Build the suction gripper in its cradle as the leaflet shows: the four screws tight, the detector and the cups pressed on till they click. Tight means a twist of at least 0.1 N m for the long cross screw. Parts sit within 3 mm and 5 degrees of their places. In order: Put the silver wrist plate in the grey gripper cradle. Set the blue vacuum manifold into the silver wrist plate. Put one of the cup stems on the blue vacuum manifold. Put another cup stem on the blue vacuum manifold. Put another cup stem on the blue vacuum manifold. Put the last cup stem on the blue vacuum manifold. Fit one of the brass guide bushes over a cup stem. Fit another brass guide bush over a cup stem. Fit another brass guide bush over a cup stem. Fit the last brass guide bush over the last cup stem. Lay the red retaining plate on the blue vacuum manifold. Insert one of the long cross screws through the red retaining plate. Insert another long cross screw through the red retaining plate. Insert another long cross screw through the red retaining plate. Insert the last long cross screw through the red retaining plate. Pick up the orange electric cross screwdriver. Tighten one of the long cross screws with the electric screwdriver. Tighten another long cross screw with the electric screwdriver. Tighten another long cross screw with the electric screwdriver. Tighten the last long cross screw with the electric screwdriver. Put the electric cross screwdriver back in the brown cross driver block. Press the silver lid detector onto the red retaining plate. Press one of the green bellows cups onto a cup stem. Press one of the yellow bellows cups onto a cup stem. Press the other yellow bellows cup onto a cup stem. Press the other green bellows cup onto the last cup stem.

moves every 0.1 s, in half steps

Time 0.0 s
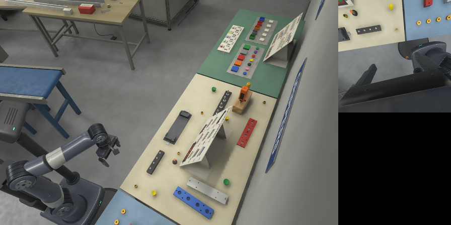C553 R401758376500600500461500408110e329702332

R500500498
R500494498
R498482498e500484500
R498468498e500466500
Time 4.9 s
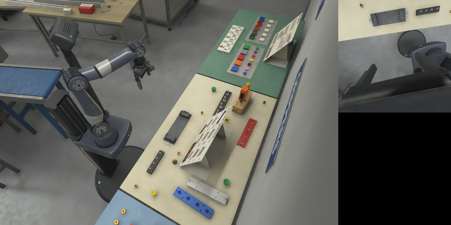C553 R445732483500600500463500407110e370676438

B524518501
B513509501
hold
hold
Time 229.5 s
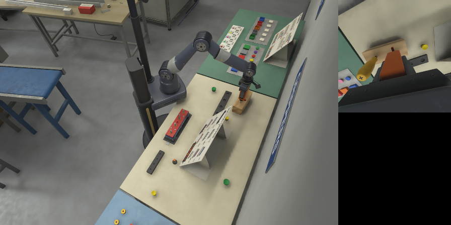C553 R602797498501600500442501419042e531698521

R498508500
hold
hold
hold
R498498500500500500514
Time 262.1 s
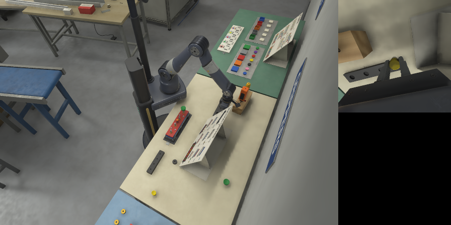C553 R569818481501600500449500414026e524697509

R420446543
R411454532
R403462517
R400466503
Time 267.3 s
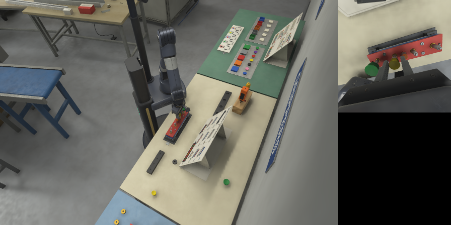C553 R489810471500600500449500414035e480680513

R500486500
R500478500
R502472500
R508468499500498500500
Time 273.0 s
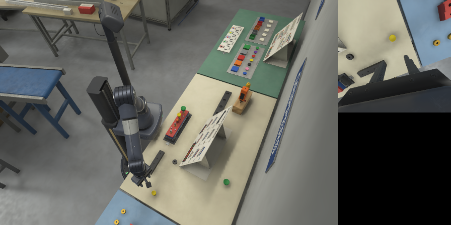C553 R436803356500600500436500423053e430689418

R547564450500480500500
R536564462498482500500
R523558475498486498500
R513546486498490498500
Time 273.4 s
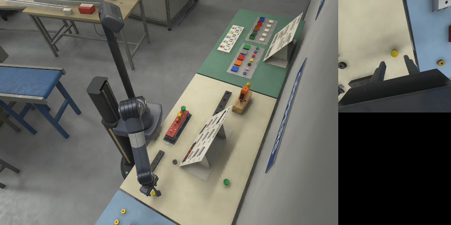C553 R445818347500600500448500415053e435698405

R506536495
R502526500
R500514502500500500500
R498506502
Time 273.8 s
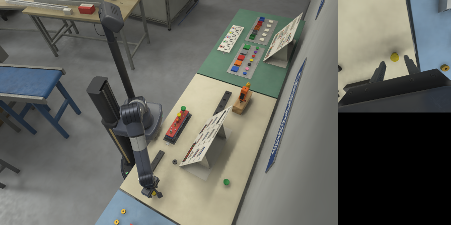C553 R445823346500600500449500414053e436702402

hold
hold
R500500502
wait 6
R498512502
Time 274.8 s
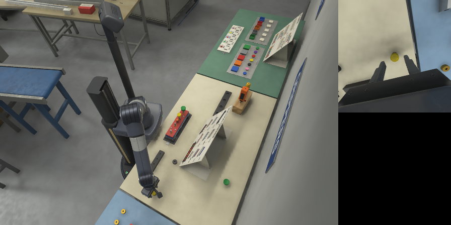C553 R445824346500600500449500414053e436702401

R498528502500500500488
R498540502
R500540500
R500530500
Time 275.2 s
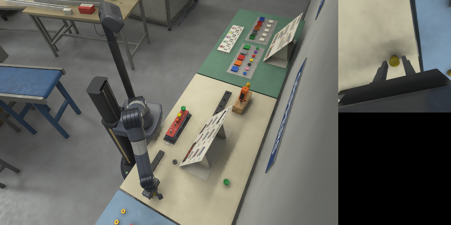C553 R445832346500600500449500414041e437706397

R500518500
R500508502
hold
hold
R500498500498500500460
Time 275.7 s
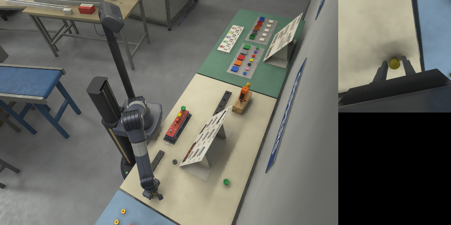C553 R445834346500600500449500414041e437708396

hold
hold
hold
hold
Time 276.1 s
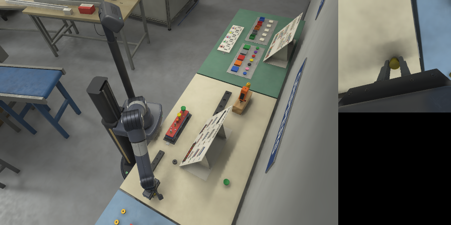C553 R445834346500600499449499414026e437708396

hold
R500484504
R501466508
R509446529
R518434554
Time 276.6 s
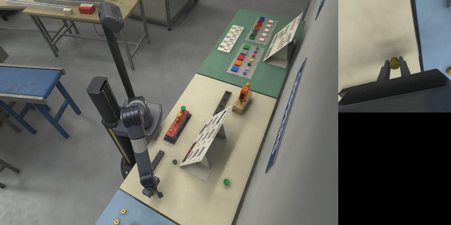C553 R445829347500600499449499414026e437703401

R525436578
R529446591
R531454597
R533460599
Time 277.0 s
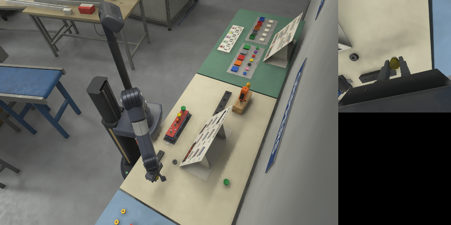C553 R452815367500600499449499414026e438690417

R534464601
R534468603
R534472603
R534474603
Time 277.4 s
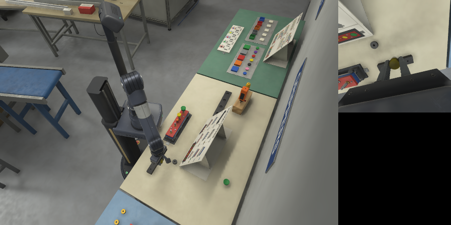C553 R459808389500600499449499414026e439682435

R534478605
R534480605
R536480605
R536482605
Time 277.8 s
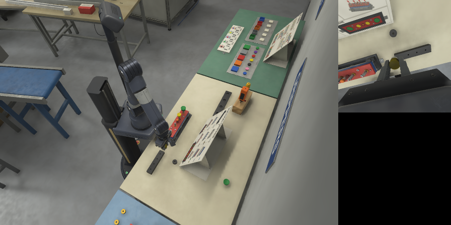C553 R465804408500600499449499414026e436677451

R536486605
R534488605
R536490607
R536492603
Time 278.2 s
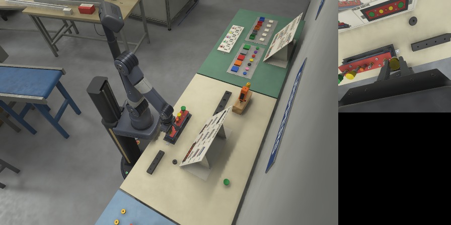C553 R474801434500600498449499414026e430676462

R535498599
R533504595
R527512577
R521518558
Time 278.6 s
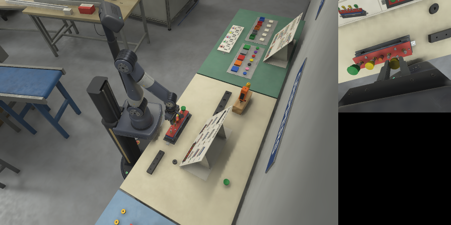C553 R480801452500600499449499414026e430676464

R512524531
R505526511
R502520502
R500510498
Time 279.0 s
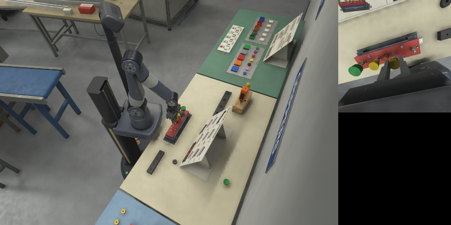C553 R482806458500600500449500414026e438677463

R500502498
hold
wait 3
R500500496
hold
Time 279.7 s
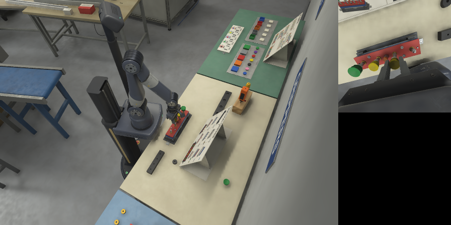C553 R482807458500600500449500414026e438677463

hold
R500500500
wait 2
R500502498
R502504498502498500500
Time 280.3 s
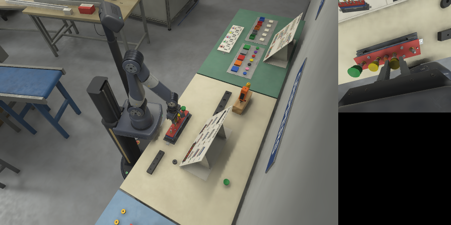C553 R482807458501600500449500414026e438677463

R502506500
R500510500
R498512500
R500510498
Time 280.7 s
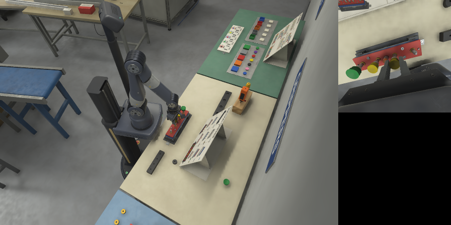C553 R482809458501600500449501414026e441677463

R500510498
R500510500
R500506500
hold
